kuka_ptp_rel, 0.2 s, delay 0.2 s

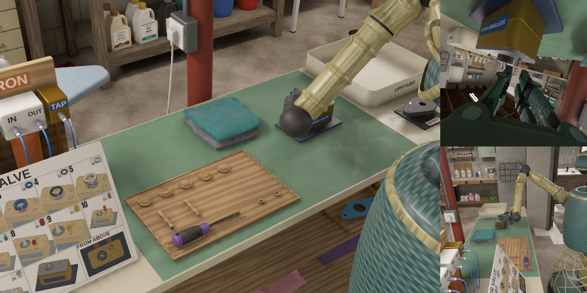R joints 130 28 30 126 49 99 -34, 724 -319 131, 62 -74 -26, 77 64 1, 17. Torso joints 521. Base. Camera -243 816 1043, 61 -52 -60, -63 -77 3

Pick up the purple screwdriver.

PTP_REL {A1 1.38, A2 -3.47, A3 3.34, A4 -0.64, A5 9.05, A6 -0.98, A7 2.48}
GRIP(49.6)
